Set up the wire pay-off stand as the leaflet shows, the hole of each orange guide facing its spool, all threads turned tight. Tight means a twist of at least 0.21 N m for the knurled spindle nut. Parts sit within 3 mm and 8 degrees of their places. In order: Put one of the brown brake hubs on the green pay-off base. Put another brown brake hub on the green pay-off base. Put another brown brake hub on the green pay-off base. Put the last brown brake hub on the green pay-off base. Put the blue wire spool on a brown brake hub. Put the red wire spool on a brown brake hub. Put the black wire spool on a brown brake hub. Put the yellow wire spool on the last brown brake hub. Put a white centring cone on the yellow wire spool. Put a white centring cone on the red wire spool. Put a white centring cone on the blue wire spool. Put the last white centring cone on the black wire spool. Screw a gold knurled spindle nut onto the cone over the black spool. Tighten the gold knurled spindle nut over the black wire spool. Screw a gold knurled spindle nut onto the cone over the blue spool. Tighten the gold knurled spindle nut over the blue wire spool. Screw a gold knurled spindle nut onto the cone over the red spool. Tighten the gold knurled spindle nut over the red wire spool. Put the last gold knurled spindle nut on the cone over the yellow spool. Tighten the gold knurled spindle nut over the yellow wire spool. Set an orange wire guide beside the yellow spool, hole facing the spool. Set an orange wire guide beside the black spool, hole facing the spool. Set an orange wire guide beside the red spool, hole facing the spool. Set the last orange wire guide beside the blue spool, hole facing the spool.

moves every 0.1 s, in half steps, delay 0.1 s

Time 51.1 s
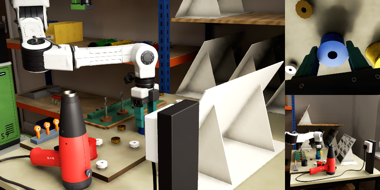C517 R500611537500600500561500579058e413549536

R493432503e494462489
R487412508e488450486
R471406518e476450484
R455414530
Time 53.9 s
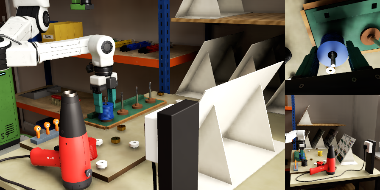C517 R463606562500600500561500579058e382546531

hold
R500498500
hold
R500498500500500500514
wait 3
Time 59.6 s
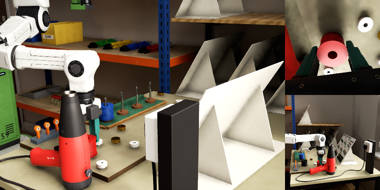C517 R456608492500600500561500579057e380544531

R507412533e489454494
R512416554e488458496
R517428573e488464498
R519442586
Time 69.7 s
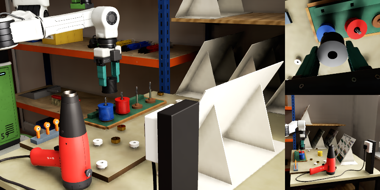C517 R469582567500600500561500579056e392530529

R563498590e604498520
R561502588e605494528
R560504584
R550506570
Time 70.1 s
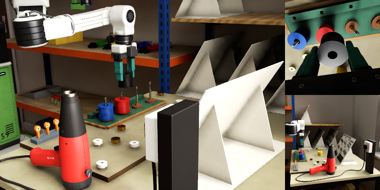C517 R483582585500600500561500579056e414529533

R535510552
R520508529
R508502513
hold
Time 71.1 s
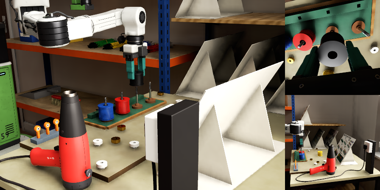C517 R491584597500600500561500579056e428531539

R498522500
R500526500
R500542500
R500560500e496532501
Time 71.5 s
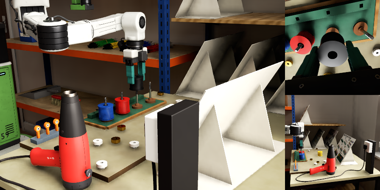C517 R491590597500600500561500579056e427534539

R498568500e499536506
R500562500e499534506
R500546502e497528504
R500526502e498516502
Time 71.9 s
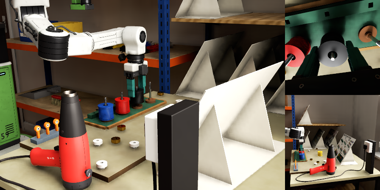C517 R491604597500600500561500579056e427541540

R498510500
R500502500
hold
R500498500
hold
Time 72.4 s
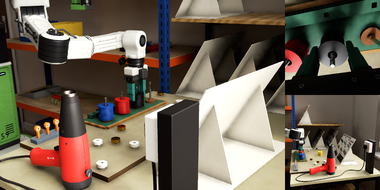C517 R491606597500600500561500579056e426544540

hold
R500498500500502500516
hold
R500498500500500500500
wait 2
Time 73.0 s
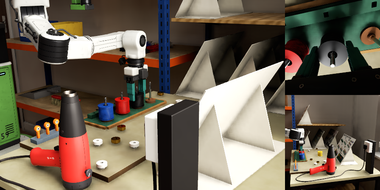C517 R491606597500600500562500579056e426544540

hold
R500496500
R500480498
R503458494
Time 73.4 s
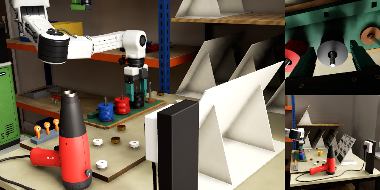C517 R491606597500600500561500579072e426544540

R518438476
R533430456
R551446433e503460496
R561470418e508472501
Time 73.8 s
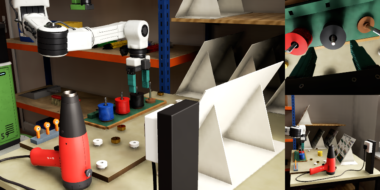C517 R495595592500600500561500579072e427537539

R568490411e510486503
R568498409e519494509
R569506407e523494512
R568512409
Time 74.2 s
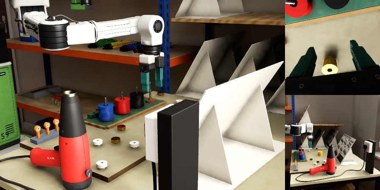C517 R508591574500600501561500579072e429533540

R565524415
R558534424
R539540445
R521538471
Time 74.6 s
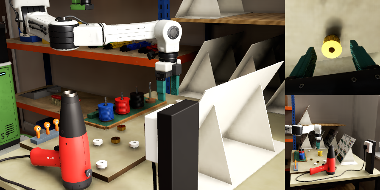C517 R521595556499600501561500579072e436535544

R508526489
hold
hold
hold
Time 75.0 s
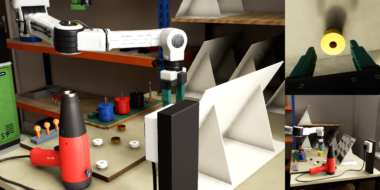C517 R524601552500600501561500579072e438538546

R500512502e498498500
R500524502
R502534500
R500538500
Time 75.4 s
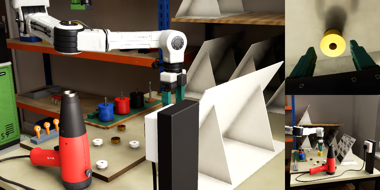C517 R524603552500600500561500579072e438538546

R500536500
R500526500
R500514502
hold
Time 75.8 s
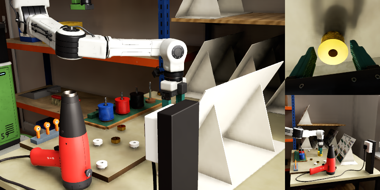C517 R524610552500600500561500579072e439542547

R500500500
hold
hold
R500498500500500500460
R500498500500500500460
R500498500500500500460
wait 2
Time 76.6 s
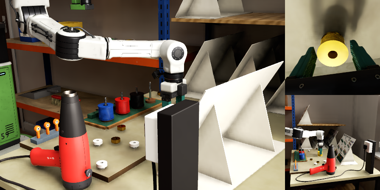C517 R524611552500600500561500579072e439543547

R498500500500500500460
R498500500500500500460
R498500500500500500490
R498488502500500500490
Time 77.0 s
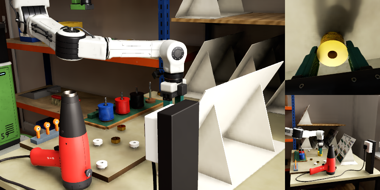C517 R524611552500600500561500579057e439543547

R497468504500500500490
R498440512e497466491
R492416523e496454489
R485408544e494452489
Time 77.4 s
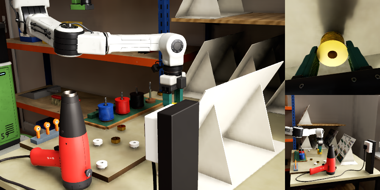C517 R524603554500600500561500579057e438540546

R478416567e493458491
R473434587e493466493
R469450596e500474498
R466468604
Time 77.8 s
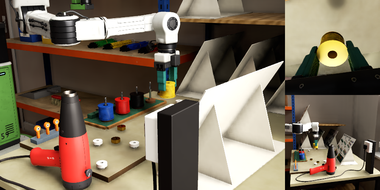C517 R519587569500600500561500579057e436531544

R465478610
R463490612
R463496612e522500515
R465500608e529494521
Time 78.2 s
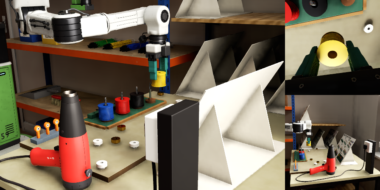C517 R512583591500600500561500579057e438529545

R468500604
R470502589
R478500567
R486504540
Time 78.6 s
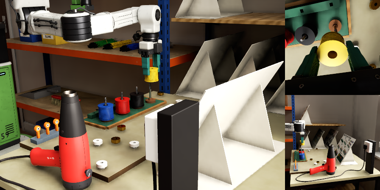C517 R505584612500600500561500579057e445529549

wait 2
R500498500
hold
R500500500
R502506500
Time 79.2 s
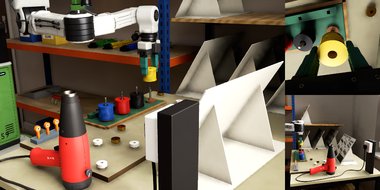C517 R504584615500600500561500579057e446530551

R502514500
R500520500
R500526500
R500544500
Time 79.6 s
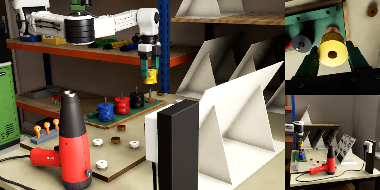C517 R505587615500600500561500579057e447532551

R500560500e499532504
R498568500e497534504
R500562500e499534506
R500546500e499524504
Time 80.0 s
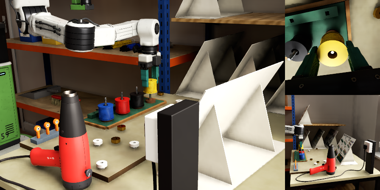C517 R505599615500600500561500579057e446538552

R500528502e498518502
R498510500e500508502
R498502500
hold
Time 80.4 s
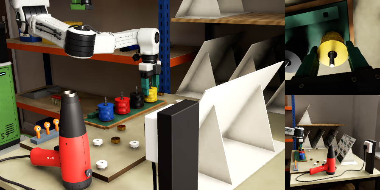C517 R505606615500600500561500579057e446542552

hold
R500500500500500500511
hold
hold
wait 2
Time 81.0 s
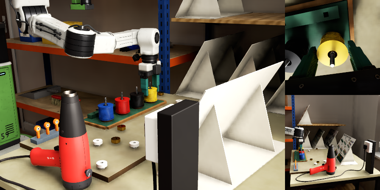C517 R505606615500600500561500579068e446542552

hold
R500490500
R500474500
R504454499
R514438498
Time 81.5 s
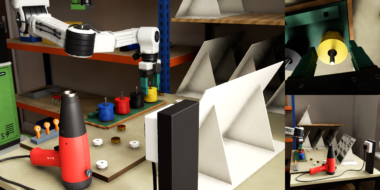C517 R505604615500600500561500579068e446541552

R537440497
R564460493e533468525
R584484491e541478537
R597502490
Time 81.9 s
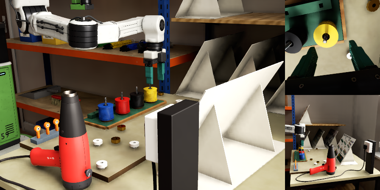C517 R512593614500600500561500579068e450534554

R592520492
R578540492
R554548492
R529546496
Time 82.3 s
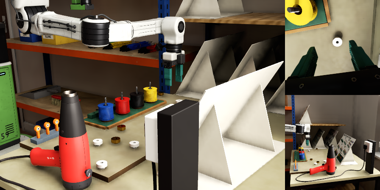C517 R531597612499600501561500579068e459536564

R510532500
R502516500
hold
hold
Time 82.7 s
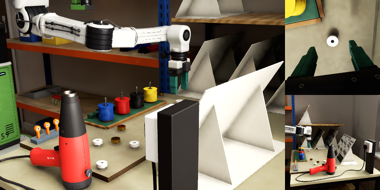C517 R535604612500600500561500579068e461540568

hold
R500512500500500500476e500496500
R500526500e500506502
R500540500
R498548500
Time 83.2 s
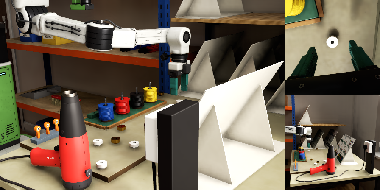C517 R535606612500600500561500579068e461540568

R500542500
R500530500
R500516500
hold
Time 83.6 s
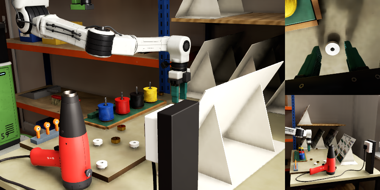C517 R535615611500600500561500579046e461545569

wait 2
R500500500500500500460
R500500500500500500460
R500500500500500500460
hold
R500498500500500500460
